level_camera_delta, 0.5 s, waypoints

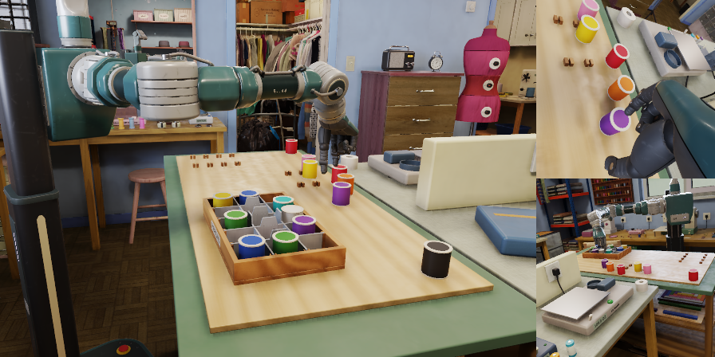R 152 246 940, -1 100 0, 49 1 87, 40, tips 15 9 124, 15 84 125, 7 44 74, -10 41 66, -21 39 60. Base. Camera 369, 0 29 96, 100 -1 0

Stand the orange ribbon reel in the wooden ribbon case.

R565520616500501500500t500500500i500500500m500500500r500500500l500500500 B500500500
